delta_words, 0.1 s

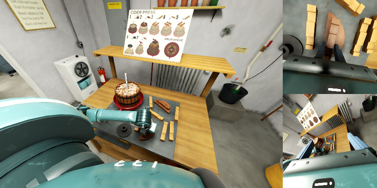R 365 59 -67, 4 33 94, 90 39 -18, 110. L 34 533 294, 11 96 27, 92 1 -40, 29. Base. Head 32 40. Camera 583, 0 65 76, 100 0 0

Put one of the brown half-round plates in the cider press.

L right 0 close 29
